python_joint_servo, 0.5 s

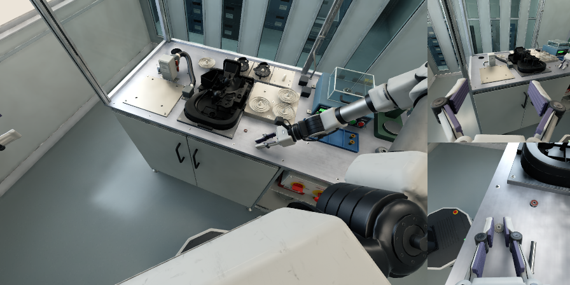R joints 121 67 112 38 -25 22, 418 -359 869, 36 70 -62, 89 -45 0, 16. L joints 130 47 90 64 -68 34, 616 360 1129, 50 -86 -7, -86 -50 -6, 96. Torso joints 718. Camera 119 -27 1516, 49 -21 -85, -39 -92 0
right.servo_j([2.120, 1.170, 1.963, 0.666, -0.434, 0.379])
right.gripper.move(0.016)
left.servo_j([2.273, 0.822, 1.567, 1.124, -1.183, 0.590])
left.gripper.move(0.096)
torso.move(0.718)

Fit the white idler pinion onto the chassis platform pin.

right.servo_j([2.247, 1.119, 1.953, 0.507, -0.439, 0.647])
right.gripper.move(0.000)
left.servo_j([2.269, 0.820, 1.563, 1.126, -1.186, 0.591])
